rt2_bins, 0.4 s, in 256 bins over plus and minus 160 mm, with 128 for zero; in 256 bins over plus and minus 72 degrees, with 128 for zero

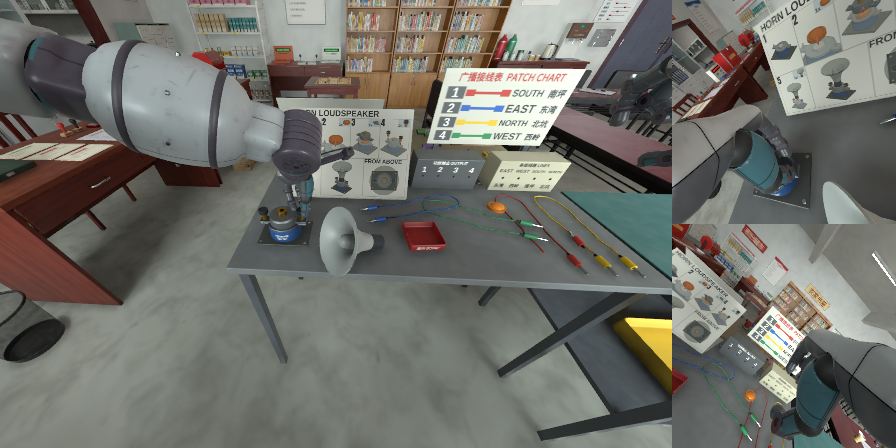R 661 -395 1144, 40 -13 -91, 91 12 39, 40, tips 22 17 145, 22 99 147, 9 54 93. L 724 175 899, 0 -2 -100, -82 -58 1, 14, tips 24 -41 153, 31 -75 154, 5 -75 154. Base. Camera 252 12 1273, 74 11 -66, 14 -99 0

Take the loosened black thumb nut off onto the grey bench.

0 128 128 128 128 128 128 170 128 128 128 128 128 128 128 128 128 130 129 130 128 128 209 254 128 128 128 128 128 128 128 128 128 128 128 128
